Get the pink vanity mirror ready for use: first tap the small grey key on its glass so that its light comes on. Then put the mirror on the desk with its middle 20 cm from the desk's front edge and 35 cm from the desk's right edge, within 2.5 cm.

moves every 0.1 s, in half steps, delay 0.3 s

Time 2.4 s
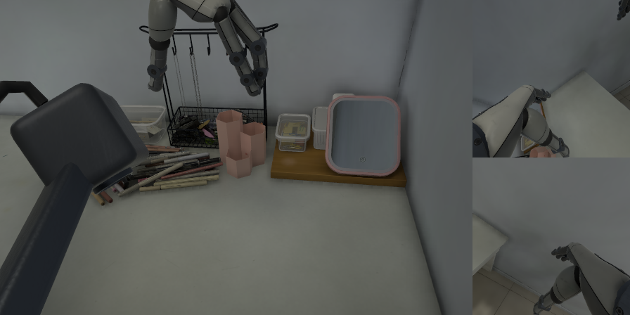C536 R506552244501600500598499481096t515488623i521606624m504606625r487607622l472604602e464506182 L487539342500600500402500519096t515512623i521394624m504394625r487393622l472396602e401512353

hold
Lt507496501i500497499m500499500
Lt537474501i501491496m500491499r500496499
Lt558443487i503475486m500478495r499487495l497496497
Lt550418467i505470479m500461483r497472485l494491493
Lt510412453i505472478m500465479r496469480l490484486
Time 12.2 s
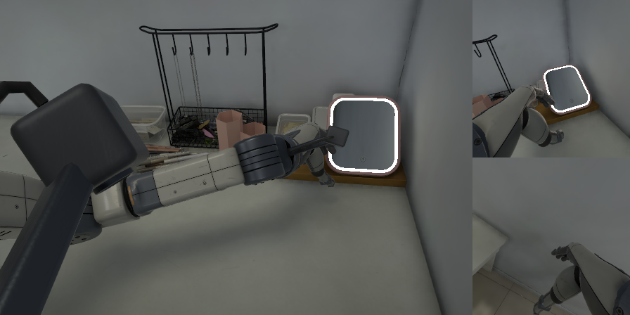C536 R506552244501600500598499481096t515488623i521606624m504606625r487607622l472604602e464506182 L535598376555581519490529405051t515485625i524421626m506417625r490460566l478461560e439575330

L495498512482474478500m501500500
L495498512480476479500t500494498i499505499m500502499l500500499
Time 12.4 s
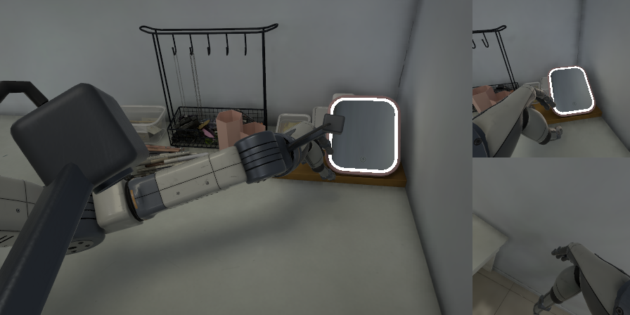C536 R506552244501600500598499481096t515488623i521606624m504606625r487607622l472604602e464506182 L535598378560578518501522402038t515479625i524428626m506425625r490460566l478461560e440576328

L497500511480476479500t500499500i500501500m500501500l501500500
L495498512480476479500t500494499i500503499m500504499l501500499
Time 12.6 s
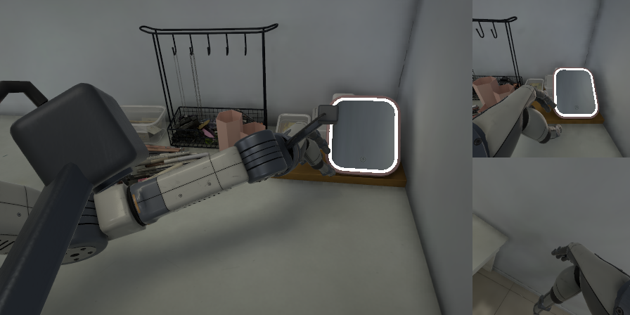C536 R506552244501600500598499481096t515488623i521606624m504606625r487607622l472604602e464506182 L534597379565574519512514402034t515478625i524429626m506429625r490460566l478461560e441577326

L495498512479476477500t500491498i500504499m500505499r500500497l501499498
L497498511482476478500t500501500i500499500m500501500r500500501l500500501
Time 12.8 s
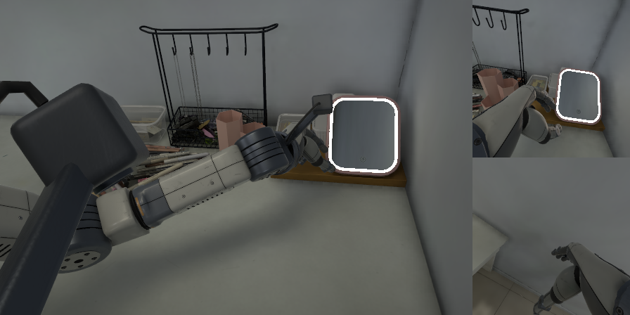C536 R506552244501600500598499481096t515488623i521606624m504606625r487607622l472604602e464506182 L534597380569570519522505403030t515475624i523432625m506429625r490460566l478461559e443578324

L498500510482476478500r500500501l500500501
L497500511480476479500
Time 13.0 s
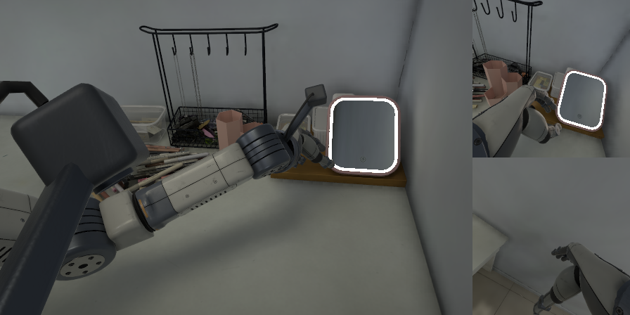C536 R506552244501600500598499481096t515488623i521606624m504606625r487607622l472604602e464506182 L533596382573565521531495405027t515473624i524433625m506431625r490460566l479461559e444578322

L497500511480476479500
L497498511480476479500e514494493
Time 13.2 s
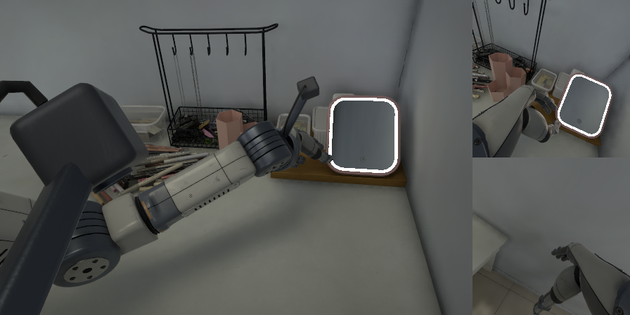C536 R506552244501600500598499481096t515488623i521606624m504606625r487607622l472604602e464506182 L533596383576560523539486409024t515471623i524433625m506432625r490460565l479461559e446578320

L497498511480476479500e515494495
L497498511480476479500e518494491
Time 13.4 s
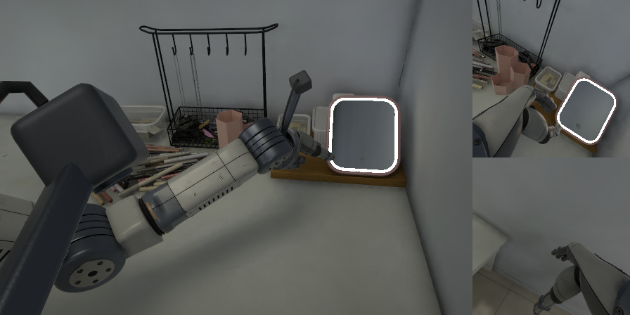C536 R506552244501600500598499481096t515488623i521606624m504606625r487607622l472604602e464506182 L533596384579556526545475414029t515475624i524431625m506431625r490460566l479461560e448578318

L496500509480476479500e517494489
L497498511480476479500e518492491
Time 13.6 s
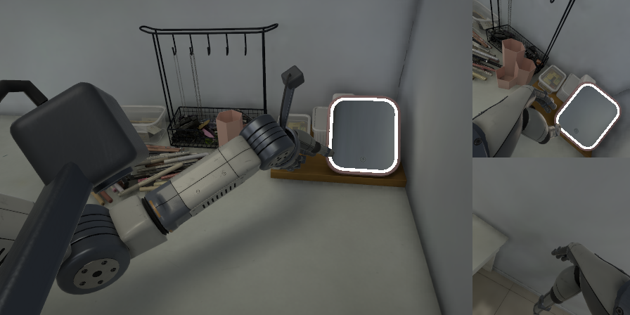C536 R506552244501600500598499481096t515488623i521606624m504606625r487607622l472604602e464506182 L533596386581551529551465421029t515475624i524431625m506431625r490460566l479461560e450578317

L498498510483476480500e517492494
L497498508485480483500e515494495
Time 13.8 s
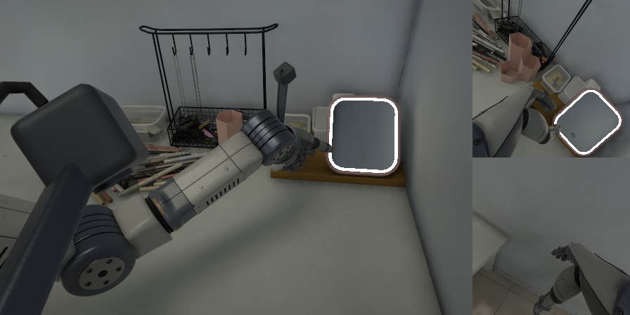C536 R506552244501600500598499481096t515488623i521606624m504606625r487607622l472604602e464506182 L532595387582546534555452431029t515475624i524431625m506431625r490460566l479461560e453577316

L498500505489486488500
L499500503494490492500
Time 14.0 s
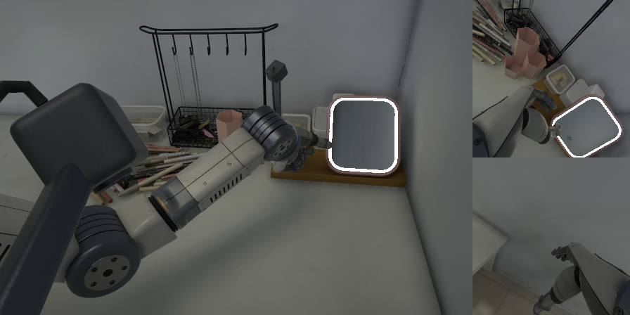C536 R506552244501600500598499481096t515488623i521606624m504606625r487607622l472604602e464506182 L532595388583543537556445438029t515475624i524431625m506431625r490460566l479461560e454576315

L501500502495496496500
hold
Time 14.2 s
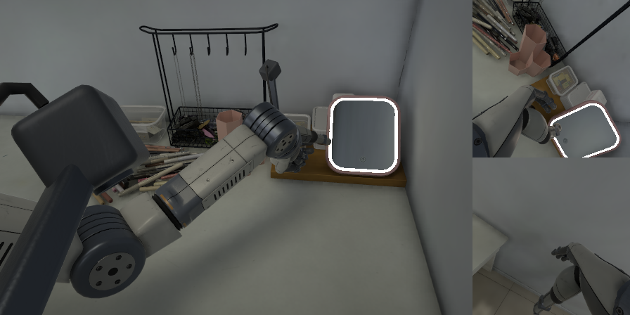C536 R506552244501600500598499481096t515488623i521606624m504606625r487607622l472604602e464506182 L532595389582540541557439445029t515475624i524431625m506431625r490460566l479461560e455576315

hold
hold
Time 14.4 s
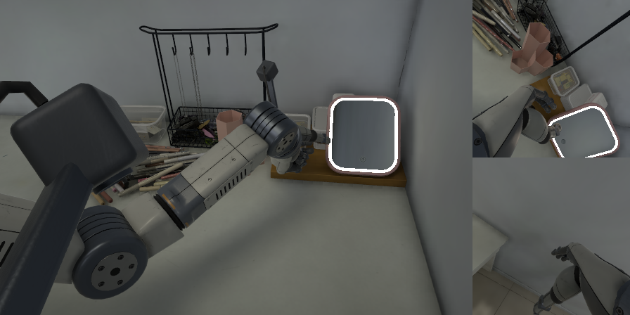C536 R506552244501600500598499481096t515488623i521606624m504606625r487607622l472604602e464506182 L532595389582538543557436448029t515475624i524431625m506431625r490460566l479461560e456575314

L502504504
L503510510
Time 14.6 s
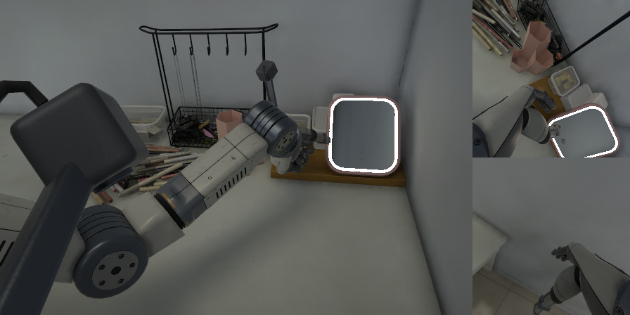C536 R506552244501600500598499481096t515488623i521606624m504606625r487607622l472604602e464506182 L532595390582538542557435449029t515475624i524431625m506431625r490460566l479461560e456575314

L508518516501502497500
L514522518500506496500
L518522518499508494500
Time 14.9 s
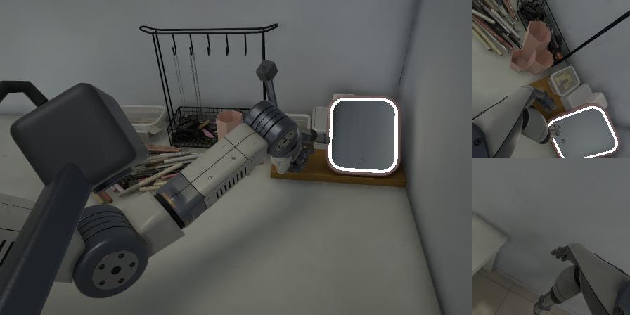C536 R506552244501600500598499481096t515488623i521606624m504606625r487607622l472604602e464506182 L532595390582538542557436448029t515475624i524431625m506431625r490460566l479461560e456575314

L522518516501510493500
L524510512502512490500
